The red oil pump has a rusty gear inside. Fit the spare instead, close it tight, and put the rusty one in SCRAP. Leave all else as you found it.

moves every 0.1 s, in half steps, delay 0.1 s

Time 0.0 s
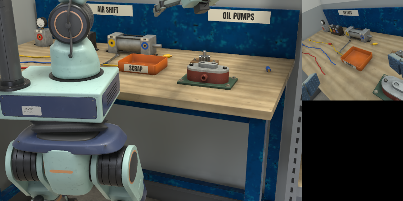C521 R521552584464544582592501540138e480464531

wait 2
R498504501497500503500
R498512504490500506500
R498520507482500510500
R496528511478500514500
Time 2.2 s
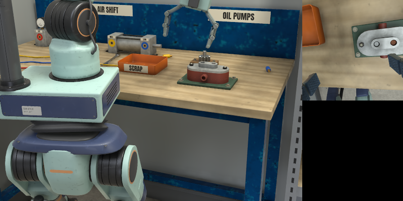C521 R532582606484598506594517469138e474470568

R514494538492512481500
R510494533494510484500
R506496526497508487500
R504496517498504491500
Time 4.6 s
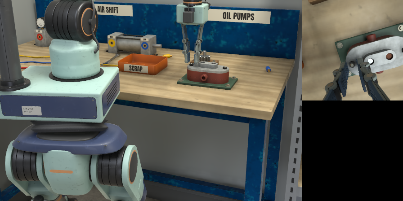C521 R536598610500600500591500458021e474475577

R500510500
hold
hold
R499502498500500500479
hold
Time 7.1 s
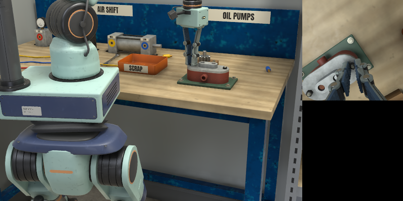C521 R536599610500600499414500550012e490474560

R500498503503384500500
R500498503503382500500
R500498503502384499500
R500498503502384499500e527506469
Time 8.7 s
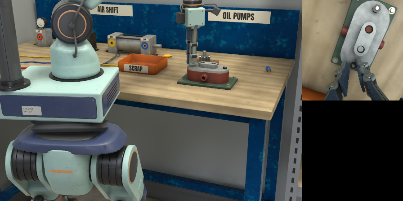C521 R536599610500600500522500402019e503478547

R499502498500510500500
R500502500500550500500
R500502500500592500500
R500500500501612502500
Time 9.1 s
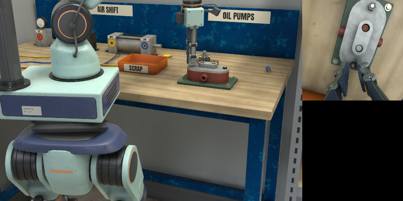C521 R536599610500600500485500401019e501477549

R500500500501612502500
R500500500498614501500
R500500500498616501500e480494522
R500500500498616501500
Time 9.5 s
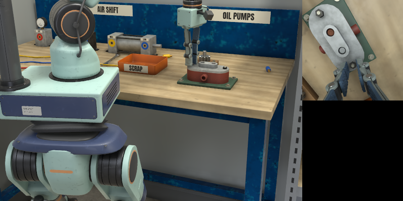C521 R536599610500600500414500448019e495475554

R502500499498612501500
R501500502500614500500
R500500500500616500500
R499500498498614501500
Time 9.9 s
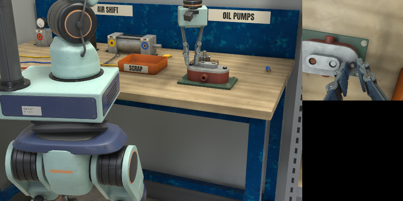C521 R536599610500600500402500521019e490473559

R500500500498614501500
R500500500500614500500
R500500500500614500500e485498516
R500500500500614500500
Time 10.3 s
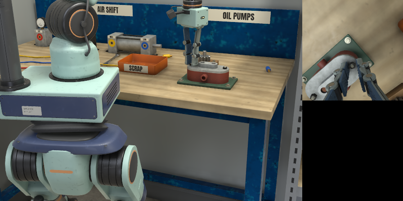C521 R536599610500600500454500589019e486473564

R502500499500612500500
R500500500501614502500
R500500500501614502500
R500500500498614501500
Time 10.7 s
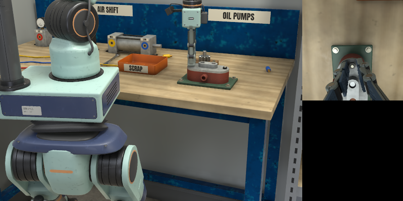C521 R536599610500600501548499588019e482473568

R500500500498612501500
R500500500500616500500
R500500500500616500500
R500500500500616500500e483506520
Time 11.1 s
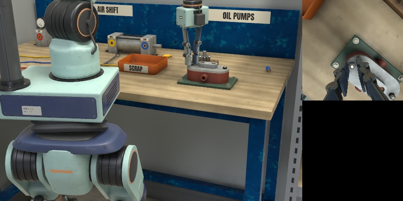C521 R536599610500600500595500530019e477474574

R500502500500606500500
R500500500500566500500
R500500500500522500500
hold
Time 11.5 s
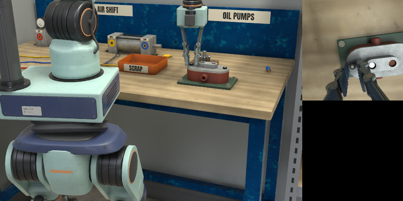C521 R536599610500600500595500469019e475475577

hold
R500500500500498500481
hold
hold
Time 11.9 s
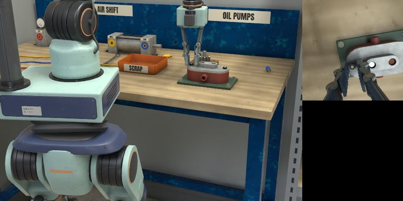C521 R536599610500600500595500469014e475475576

hold
hold
hold
R500498500500492500500
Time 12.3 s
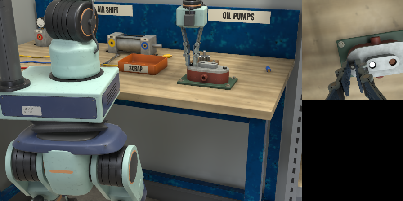C521 R536599610500600500595500469012e475475576

R500498500500452500500
R500498500500408500500
R500498500500390500500
R500498500500386500500
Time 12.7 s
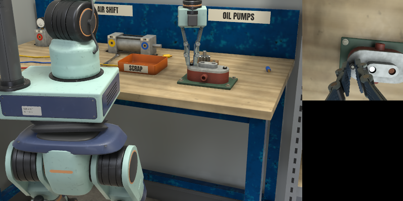C521 R536599610500600500599500516012e478474573

R500498500502386499500
R500498500502388499500
R501498502502386499500
R501498502502384499500
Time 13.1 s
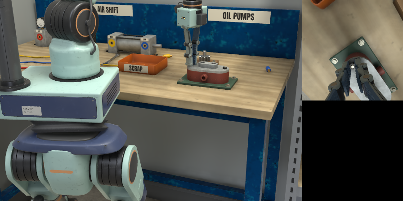C521 R536599610499600500552501586012e482473569

R501498502502386499500
R501498502502386499500e524498472
R501498502502386499500
R501498502502384499500
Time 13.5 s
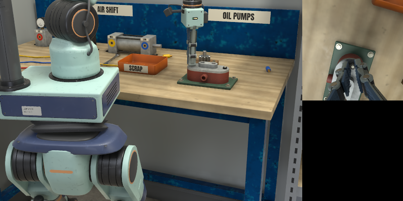C521 R536599610500600499468501595012e487473563

R501498502502384499500
R501498502502388499500
R500498503503386500500
R500498503503384500500
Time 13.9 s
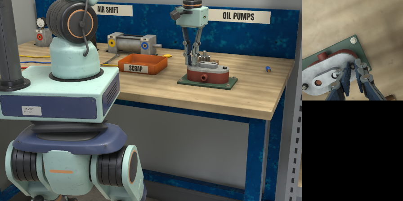C521 R536599609500600499403500526012e491474559

R500498503503384500500
R500498503502384499500
R500498503502386499500
R500498503503386500500e527508469
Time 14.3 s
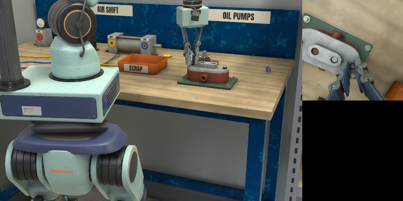C521 R536599609500600499412500452012e496475554

R498498501503386500500
R497496503503388500500
R497496503502386499500
R497496503503394500500
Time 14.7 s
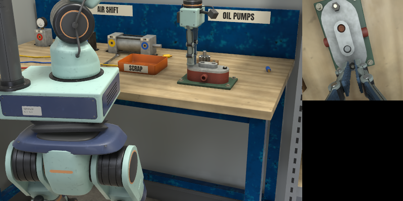C521 R536599610500600499480499402012e501477549

R498496501503432500500
hold
hold
hold
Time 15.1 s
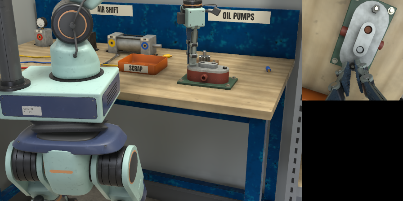C521 R536599610500600500521500402012e503478547

R498496501500500500510
R498496501500500500507
hold
R499502498
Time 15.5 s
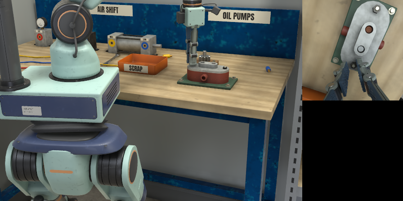C521 R536598610500600500521500402019e503478547

R499502498501526502500
R499502498501572502500
R500500500500604500500
R500500500498614501500e478490524
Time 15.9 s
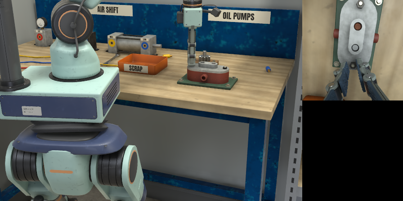C521 R536599610500600500475500403019e500476550

R500500500498616501500
R502500499498614501500
R500500500500614500500
R500500500500614500500
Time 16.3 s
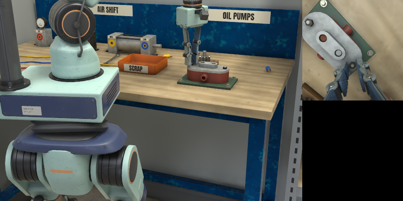C521 R536599610500600500410500457019e495474555

R500500500498616501500
R501500502498616501500
R500500500500612500500
R500500500500614500500e483498514
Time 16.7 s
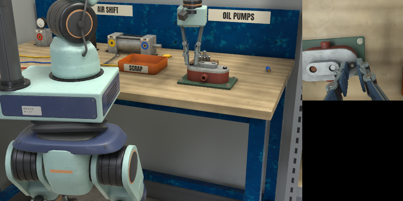C521 R536599610500600500409500541019e490473560

R500500500500616500500
R502500499498614501500
R499500498500614503500
R500500500501614502500
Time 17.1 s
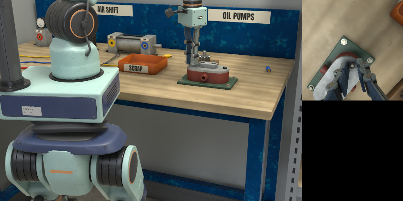C521 R536599610500600500485500599019e486473564

R500500500500614500500
R500500500500614500500
R500502500498616501500
R500500500498616501500
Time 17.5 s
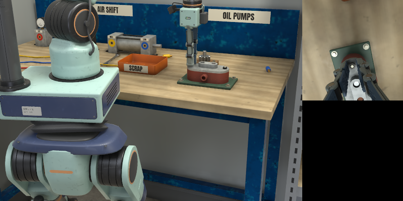C521 R536599610500600500566500575019e481473569

R500500500500614500500
R500500500500612500500e483502517
R502500499500612500500
R502500499500614500500
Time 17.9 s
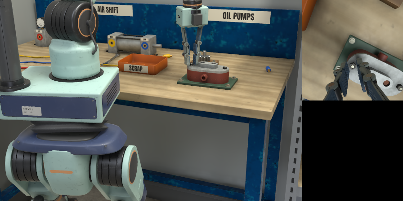C521 R536598610500600500600500509019e477474574

R500502500500590500500
R500500500500542500500
hold
R500500500500500500500
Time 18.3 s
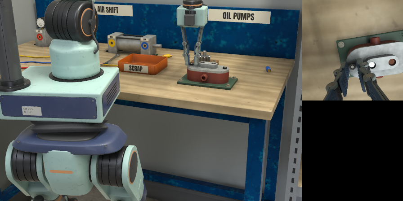C521 R536599610500600500595500469019e475475576

hold
R500500500500500500481
hold
hold
hold
